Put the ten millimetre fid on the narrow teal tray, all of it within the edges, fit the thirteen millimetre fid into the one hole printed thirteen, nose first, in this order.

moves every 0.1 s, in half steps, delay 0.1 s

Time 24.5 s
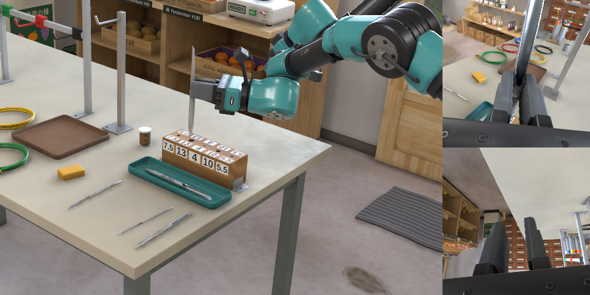C526 R537647672458582540440509420022 L489640617401497514514500599012

L504506508
L502506507
L501510504
L502514501
L500516500
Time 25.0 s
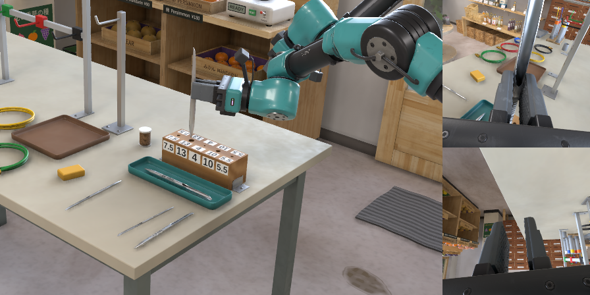C526 R537647672458582540440509420022 L489642619401497513513500599012

L500516500
L500518500
L500520500
L500522500
L500522500
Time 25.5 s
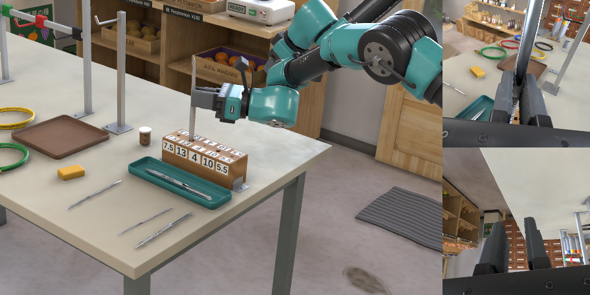C526 R537647672458582540440509420022 L489646619401497514514500599012

L500524500
L500522500
L500522500
L500522500
L500520500
